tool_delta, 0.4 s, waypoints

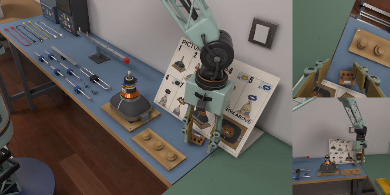R 187 649 632, 0 100 0, -83 -1 56, 70. Base. Camera 710, 1 60 80, 100 -1 0

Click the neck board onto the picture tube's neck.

R449531501501500490500 B500500500
